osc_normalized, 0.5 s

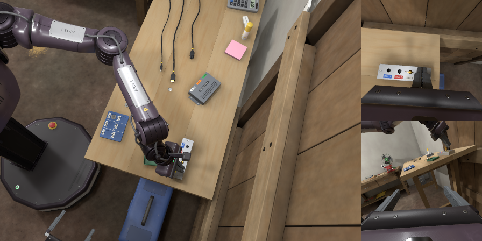R 419 -196 -8, 16 98 -10, 95 -18 -25, 110. L 686 102 60, 50 3 -87, 6 -100 0, 1. Camera 673 -115 1129, -5 34 -94, 93 36 8

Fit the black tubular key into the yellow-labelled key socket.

[0.000, 0.000, 0.000, 0.000, 0.000, 0.000, -1.00, 0.001, -0.001, -0.071, 0.000, 0.000, 0.000, 1.00]
